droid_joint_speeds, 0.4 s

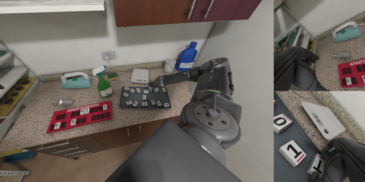R joints 81 83 -122 94 33 -29 81, 444 -519 921, 0 0 -100, 90 -43 0, 22, tips 13 15 91, 15 63 92, 5 36 57, -8 34 51, -18 33 46. L joints 132 43 -115 105 88 -68 62, 546 164 1296, 0 0 -100, -100 0 0, 81, tips 13 10 103, 18 -89 104, 3 -90 105, -11 -90 102, -24 -88 86. Torso joints 856. Base. Head -41 48. Camera 112 -53 1525, 50 -44 -75, -66 -75 0

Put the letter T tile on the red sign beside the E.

[0.16, 0.18, 0.10, 0.18, 0.29, -0.18, -0.39, 0.91, 0.000, 0.000, 0.000, 0.000, -0.002, -0.002, 0.000, 0.000, -0.008, 0.000, 0.000, -0.004, 0.000, 0.003, -0.007, 0.00, 0.00, 0.00, 0.00, 0.00, 0.00, 0.00, 0.00, 0.000, 0.000, 0.000, 0.000, 0.000, 0.000, 0.000, 0.000, 0.000, 0.000, 0.000, 0.000, 0.000, 0.000, 0.000, 0.000, 0.000, 0.000, 0.000, 0.00, 0.00]
